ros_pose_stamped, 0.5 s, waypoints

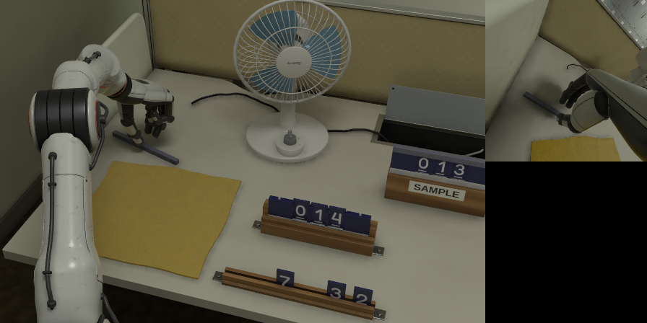R 704 442 50, 3 -1 -100, 100 -2 3, 24, tips 21 44 176, 34 89 177, 9 89 178, -14 57 94, -30 55 84. Base. Camera -326 -580 1046, 65 46 -60, 57 -82 -1
pose: {position: {x: 0.7035, y: 0.4418, z: 0.0500}, orientation: {x: 0.715, y: 0.699, z: 0.008, w: 0.014}}
gripper: {position: 0.0238}
thumb: {thumb_x: 0.0212, thumb_y: 0.0439, thumb_z: 0.1763}
index: {index_x: 0.0340, index_y: 0.0888, index_z: 0.1774}
middle: {middle_x: 0.0087, middle_y: 0.0893, middle_z: 0.1778}
ring: {ring_x: -0.0144, ring_y: 0.0567, ring_z: 0.0937}
little: {little_x: -0.0303, little_y: 0.0554, little_z: 0.0843}
base: {forward: 0.0000, left: 0.0000, turn_left: 0.000}

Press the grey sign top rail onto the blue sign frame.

pose: {position: {x: 0.7050, y: 0.4413, z: 0.0184}, orientation: {x: 0.715, y: 0.699, z: 0.008, w: 0.009}}
gripper: {position: 0.0236}
thumb: {thumb_x: 0.0214, thumb_y: 0.0440, thumb_z: 0.1763}
middle: {middle_x: 0.0087, middle_y: 0.0890, middle_z: 0.1777}
ring: {ring_x: -0.0146, ring_y: 0.0576, ring_z: 0.0930}
little: {little_x: -0.0299, little_y: 0.0554, little_z: 0.0845}
